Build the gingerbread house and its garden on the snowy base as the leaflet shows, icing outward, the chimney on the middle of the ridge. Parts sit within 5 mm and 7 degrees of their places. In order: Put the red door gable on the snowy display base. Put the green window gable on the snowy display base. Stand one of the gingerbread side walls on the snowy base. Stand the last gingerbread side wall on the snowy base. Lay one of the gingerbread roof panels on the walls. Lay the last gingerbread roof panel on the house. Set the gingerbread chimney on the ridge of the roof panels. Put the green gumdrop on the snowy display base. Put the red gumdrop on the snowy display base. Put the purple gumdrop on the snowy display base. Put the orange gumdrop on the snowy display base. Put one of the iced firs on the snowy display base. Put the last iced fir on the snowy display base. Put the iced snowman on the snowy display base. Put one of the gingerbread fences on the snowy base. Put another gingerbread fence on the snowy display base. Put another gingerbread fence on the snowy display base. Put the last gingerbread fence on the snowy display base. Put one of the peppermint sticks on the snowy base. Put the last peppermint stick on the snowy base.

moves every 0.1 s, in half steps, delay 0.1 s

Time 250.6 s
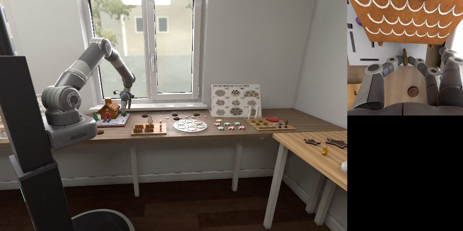C519 R391607598474596506493492599011t500482675i530595676m500516678r470595676e395487511

Ri500517490
Ri500516490m500502500r500515490
Ri500513490r500511492
Ri500509492r500509493
Ri500505496r500506495
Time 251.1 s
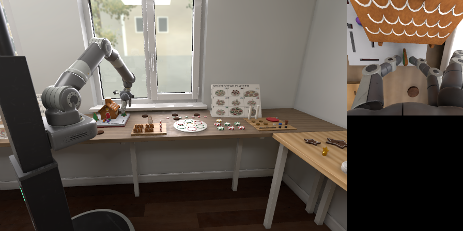C519 R391607598474596506493492599019t500478675i530619662m500520678r470621660e395487511

Ri500505496
hold
Ri500504497r500501499
R500494500
R500484500
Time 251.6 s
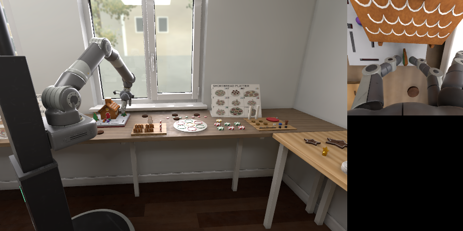C519 R391606598474596506493492599019t500478675i530624658m500520678r470624657e395487511

R500468500
R502454499498502501500
R503450497497508503500
R505456496494514502500t500498500m500501500
R511466494490524503500
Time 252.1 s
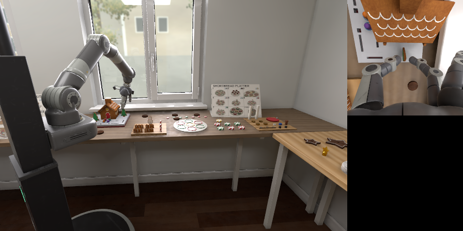C519 R392595597473596505499494600020t500477675i530624658m500521678r470624657e394482508

R516474492488534505500
R523480487485542507500
R526482481482548507500
R533484478479554506500
R539486475478556508500
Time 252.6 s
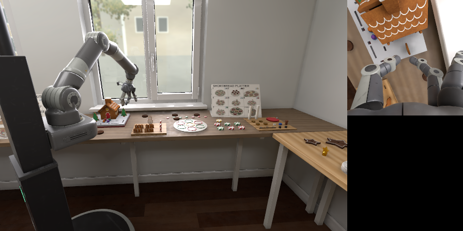C519 R398589593470595503541510591022t500476675i530624658m500521678r470624657e394480506

R545488473477558506500
R550492469475558505500
R550494467477558506500e504500499
R553496464477558506500
R555498463474556506500
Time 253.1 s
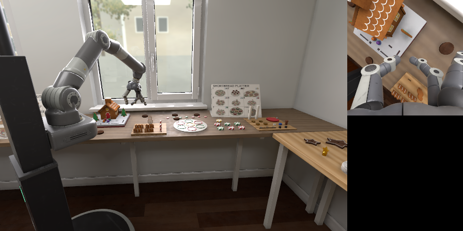C519 R412587584465594500581530550022t500476675i530624658m500521678r470624657e396480504

R558500463473556504500
R558500463473556504500
R556498462473556504500
R559500462473556502500
R559502462471556503500
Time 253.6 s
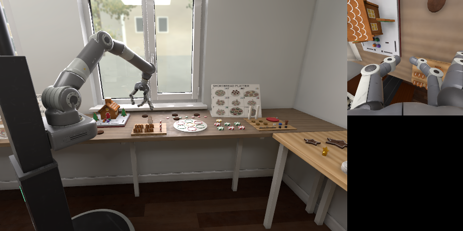C519 R428586574461592497592539490022t500476675i530624658m500521678r470624657e400482505

R556502464471556503500
R555502466470556501500
R552504465470556501500
R551506468470554501500
R547510469470554501500
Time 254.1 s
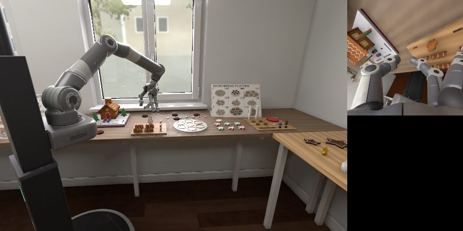C519 R442587565457590494573531438022t500476675i530624658m500521678r470624657e405486507

R544512472469554500500
R538514474469550500500
R532518479472548500500
R526520484473544499500
R518522488476536499500
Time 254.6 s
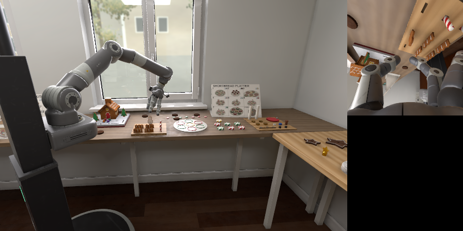C519 R453591558452588491532507405022t500476675i530624658m500521678r470624657e410494510

R514526491482528500500
R511532494487520500500
R505532496493512501500e499526514
R502526499e496518511
R500516500
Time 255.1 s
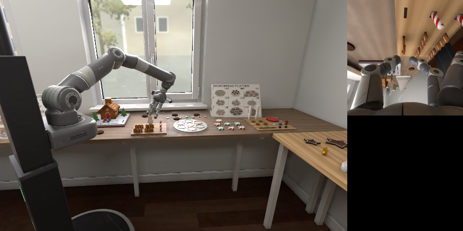C519 R455599556450586489511494401022t500476675i530624658m500521678r470624657e412503515

hold
R500500500
hold
hold
hold
R500508500m500499500
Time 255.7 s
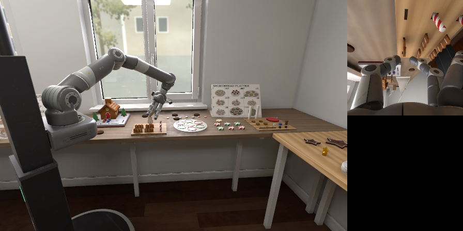C519 R456600556450586489512494401022t500476675i530624658m500521678r470624657e412503515

R500518500t500503499i500499501m500495498r500497503
R500528500t500502500i500501499m500499500r500501500
R500536500t500502500i500500499m500497500r500499501
R499542498t500504499i500497503m500494498r500495504
R499540498t500500501i500502498m500499500r500500499
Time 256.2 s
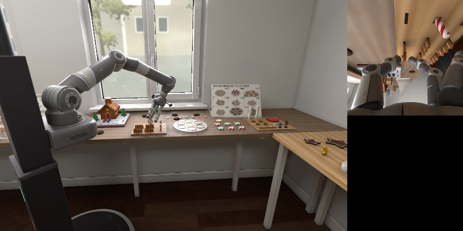C519 R456606556450586489512494401018t500478675i530622659m500519677r470624658e413506516

R502530499i500505496m500503501r500503497
R502520499r500503497
R500510500
hold
Rr500505496
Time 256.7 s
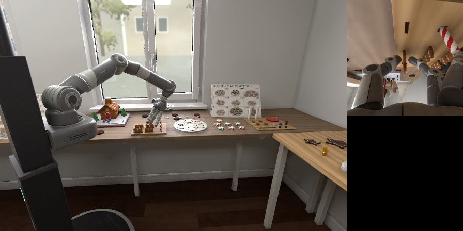C519 R455614556450586489512494401018t500478676i530624658m500519678r470616664e414510518

Rt500505500m500496500r500509492
Rt500506500
R500500500t500506500m500495500
Rt500506500m500495500
Rt500506500m500495500
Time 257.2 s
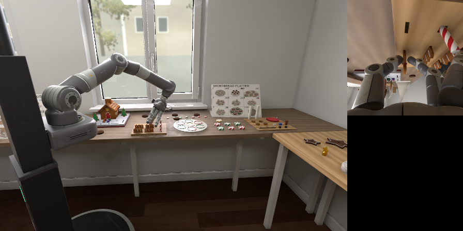C519 R455614556450586489512494401009t500483676i530623658m500515678r470619662e414510518

Rt500506500m500495500
Rt500502499i500501499m500497499
Rt500504498i500499501m500493497r500503498
Rt500505497i500494505m500491496r500498502
Ri500491507r500493505
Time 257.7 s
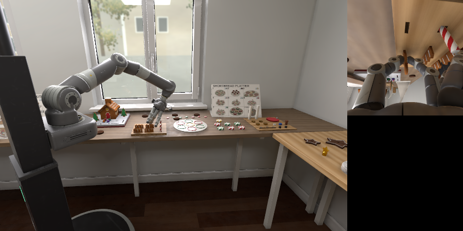C519 R456614556450586489512494401003t500486676i530622659m500513678r470620661e414510518

Rt500507497i500491507m500490496r500491507
Ri500492506r500492506
Ri500492505r500492505
R500498500i500493505r500495503
R500492500i500494504r500496502
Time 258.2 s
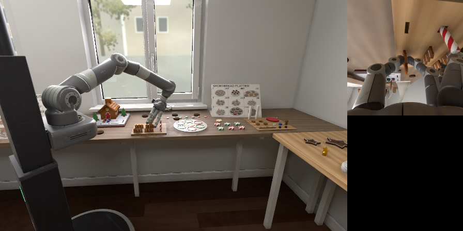C519 R455614556450586489512494401002t500487676i530609670m500512678r470608670e414510518

R500482500i500495503r500494503
R496466501i500499500r500494503
R488450502502500499500i500499500r500494503
R471436506505500496500i500498501r500494503
R452432508507500496500i500495502r500495502
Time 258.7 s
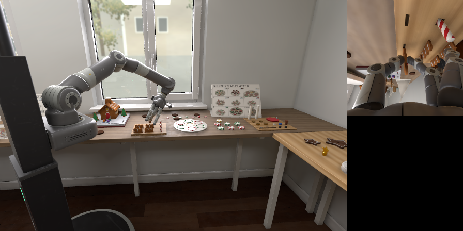C519 R454605556451587490511495401002t500487676i530604672m500512678r470600674e409501516

R435436512509500498500
R423444517509498498500i500496502r500497501
R413456517510498497500t500506498i500495502
R409464518510500497500
R407476516510498497500
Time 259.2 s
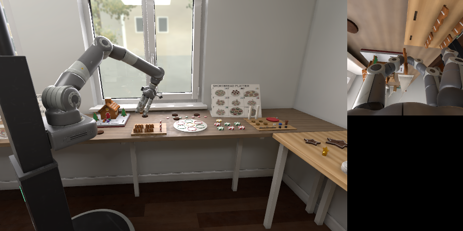C519 R436590560454589498512504401002t500487676i530597675m500512678r470595676e394486511

R406488518510498497500e427462477
R403500517510498497500
R403512515510498497500
R405526513510500497500
R411536514510500497500
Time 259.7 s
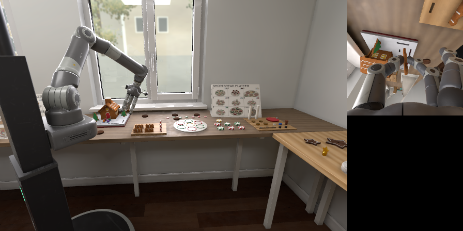C519 R406589565457590508513515402002t500487676i530594676m500512678r470594676e372475503

R416546512510498497500
R425552510512500495500
R444552507509500495500
R464548504506500498500
R483538501
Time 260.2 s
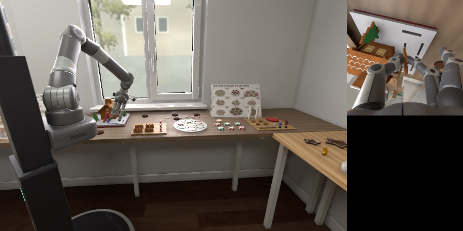C519 R386603568461591516515523404002t500487676i530594676m500512678r470594676e363476503

R494522499
R500508500
hold
R500500500502500499500
hold
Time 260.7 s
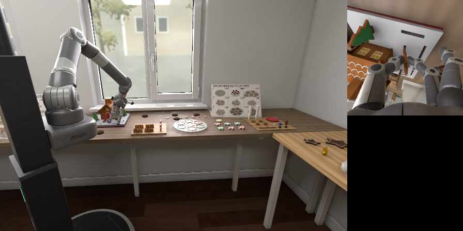C519 R385607568461590517515524404002t500487676i530594676m500512678r470594676e362477504

hold
hold
R503504503497498500500
R502508506492498499500
R501510504
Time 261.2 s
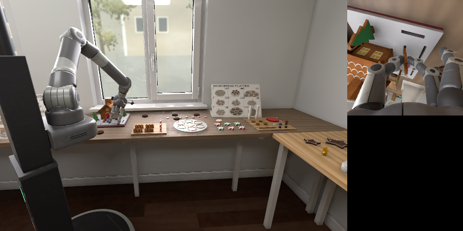C519 R385607569461591516515524404002t500487676i530594676m500512678r470594676e362478505

R500506503
R500504500
R499502498
R497502497500498500500
R496500495
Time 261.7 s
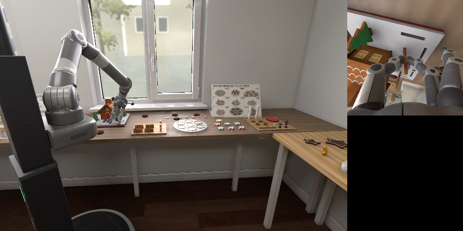C519 R385609569461591513516521403002t500487676i530594676m500512678r470594676e362480506

hold
hold
R501502502496502501500
R502502506490502503500
R503502510482502507500
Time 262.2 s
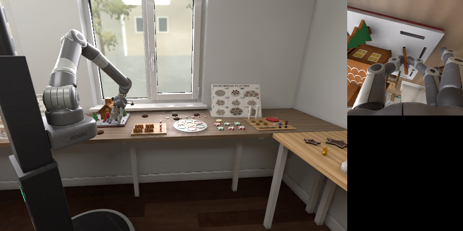C519 R385609569461591512516520403002t500487676i530594676m500512678r470594676e362480507

R505502512478502508500
R506504511476502509500
R506504511476500509500
R506506511478500508500
R503508510482500507500
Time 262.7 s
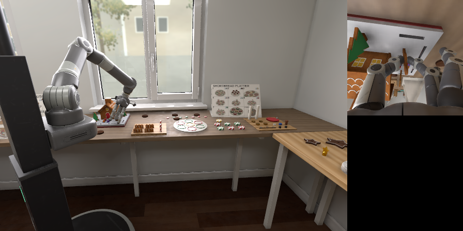C519 R386610572454589492514498401002t500487676i530594676m500512678r470594676e367492516

R502510506487500506500
R503510503493500504500
R501506502
hold
hold
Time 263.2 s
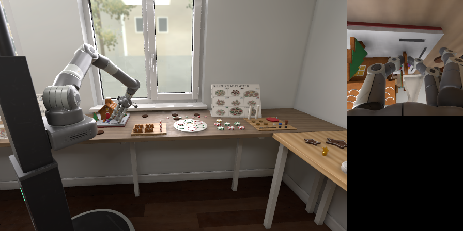C519 R386612573451586484514490401002t500487676i530594676m500512678r470594676e370497520

hold
Rt500504499m500494498
Rt500501500m500499500
Rt500499500m500501500
Rt500497500m500502500
Rt500496500m500503500
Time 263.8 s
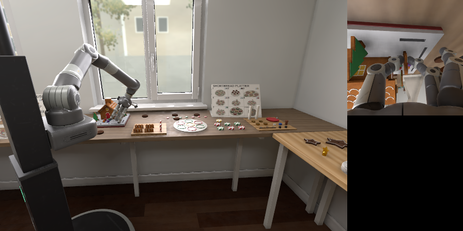C519 R386612573451586485514490401005t500486676i530594676m500514678r470594676e370497519

Rt500493500i500506497m500506500r500506497
Rt500493500i500516492m500506500r500518491
Ri500517491r500520489
Ri500516490r500517489
Ri500514489r500511491
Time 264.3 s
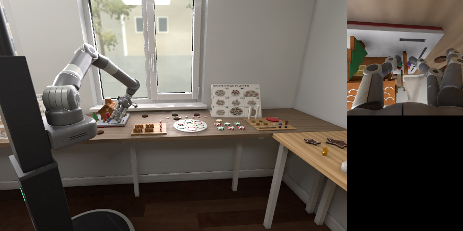C519 R386612573451586485514490401019t500478676i530610668m500520678r470612667e370497519

Ri500511491r500509492
Ri500508494r500506494
Rr500504496
hold
Rr500501500
R500496500
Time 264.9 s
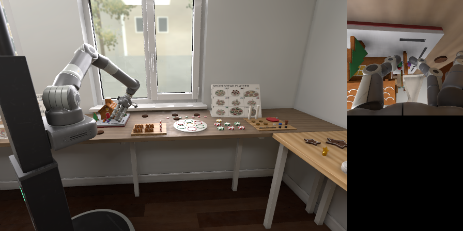C519 R386612573451586485514490401020t500477676i530624657m500521678r470624657e370497519

R500488500r500500501
R500476500
R500460500
R502450499500498500500r500501499
R504450499503494500500e496474483
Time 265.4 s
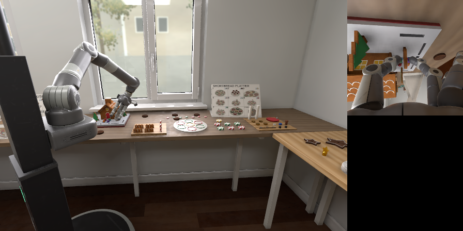C519 R386607573451586485514490401020t500477676i530624657m500521678r470623658e369493518

R507456499508486501500t500499500m500501500e499476483
R508464501514478499500
R514474499519470498500
R520478499522462498500
R530480499524456498500
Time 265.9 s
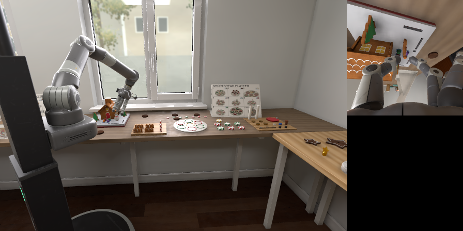C519 R388596573455588487530501405022t500476677i530624657m500521678r470623659e370486512

R536482499526450497500
R540484498527446496500
R543488499526446494500
R548490499526446494500t500500499
R551492499526444494500
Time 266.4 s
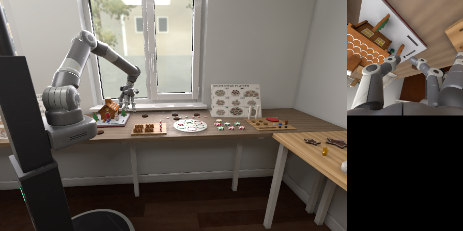C519 R399591573464593489571520433022t500476677i530624657m500521678r470623659e376480508

R553494498525442493500
R554498497522442492500
R556500498521444491500
R557500500520442489500
R556500498518442490500
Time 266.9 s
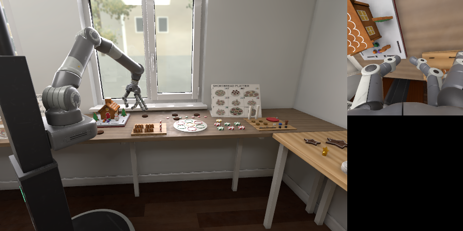C519 R414590573475597494596524487022t500476676i530624657m500521678r470623659e384476504

R556502498516442492500
R556502498515442490500
R556502498514440489500
R554502500513440487500e518498493
R554502500513440487500e515498493
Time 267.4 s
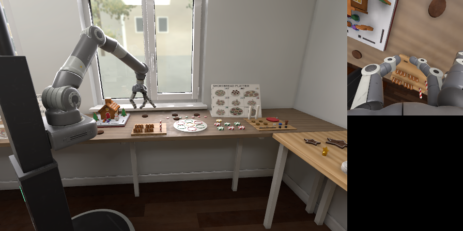C519 R432591572487599499585512551022t500476676i530624657m500522678r470623659e392475501

R554502500510440487500
R553502498507440486500
R551502499507442486500
R548502499507442486500
R546504499504444486500
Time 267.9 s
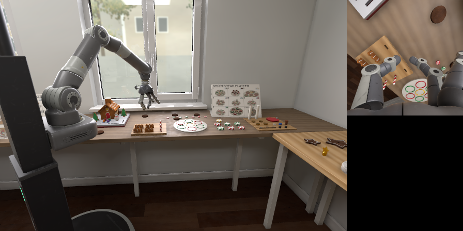C519 R445592573498600503548499588022t500476676i530624657m500521678r470623659e397475499

R541504500503450487500
R537504501503454487500
R533502499501460489500
R524502498501470492500
R517502499501480494500
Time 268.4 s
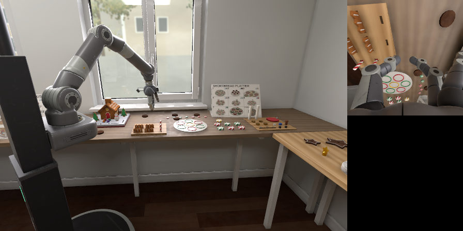C519 R457593573508599507498493600022t500476676i530624657m500521678r470623659e404475497

R508502501499490496500
R503500500500496497500
hold
hold
hold
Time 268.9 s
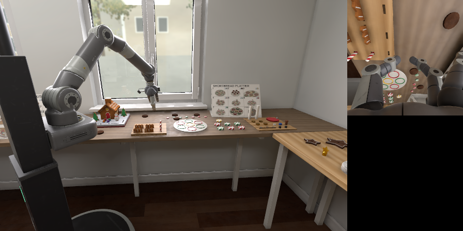C519 R459593573510599508490493599022t500476676i530624657m500521678r470623659e404475497

B498500500
B489500499
B475500500
B461499508
B451499512
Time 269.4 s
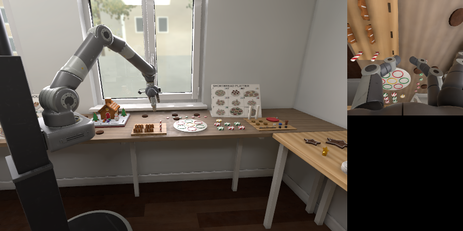C519 R460594566510599507493494600022t500476676i530624657m500522678r470623659e402475492

B445498509
B443498507
B445498505
B451498504
B462498503
